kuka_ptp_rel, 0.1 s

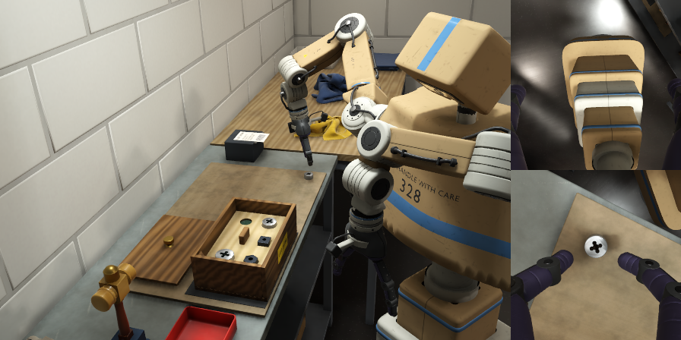R joints 47 143 -79 120 -65 23 13, -23 -582 86, -15 8 -99, 49 87 0, 41, tips 0 -29 146, 0 28 147. L joints 124 -3 -99 92 -78 30 -84, 345 35 147, 0 0 -100, 0 -100 0, 126, tips 0 75 146, 0 -74 147. Torso joints 408. Camera 925 590 815, -48 -75 -45, -83 56 -6

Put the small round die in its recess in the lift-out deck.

R: PTP_REL {A1 0.65, A2 -1.08, A3 -1.54, A4 -0.05, A5 0.78, A6 -1.44, A7 0.35}
R: GRIP(40.3)
